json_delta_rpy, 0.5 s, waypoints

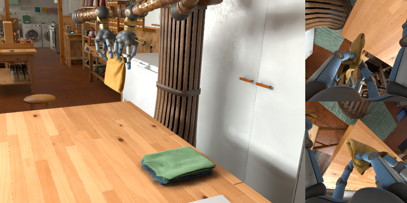R 469 33 1147, -3 24 -97, 27 94 22, 195, tips 0 -142 158, 12 -1 176, 0 120 173, -12 1 175. L 446 195 1157, 4 -28 -96, 29 92 -25, 195, tips 0 151 152, 13 -1 178, 0 -121 173, -10 1 176. Base. Camera 1273 1801 1440, -52 -80 -28, -84 54 3

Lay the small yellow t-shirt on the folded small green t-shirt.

{"right": {"position": {"x": 0.1, "y": -0.7, "z": 0.1}, "thumb": {"thumb_x": 0.0, "thumb_y": 0.2, "thumb_z": 0.2}, "index": {"index_x": -12.9, "index_y": 1.2, "index_z": -7.8}, "ring": {"ring_x": 12.0, "ring_y": -1.2, "ring_z": -7.5}}, "left": {"position": {"x": 0.0, "y": -0.6, "z": 0.2}, "thumb": {"thumb_x": 0.0, "thumb_y": -0.1, "thumb_z": 0.1}, "index": {"index_x": -13.5, "index_y": 1.7, "index_z": -8.2}, "middle": {"middle_x": 0.0, "middle_y": -0.3, "middle_z": -0.2}, "ring": {"ring_x": 12.5, "ring_y": -1.4, "ring_z": -7.7}}, "base": {"forward": 0.0, "left": 4.4, "turn_left": -0.1}}
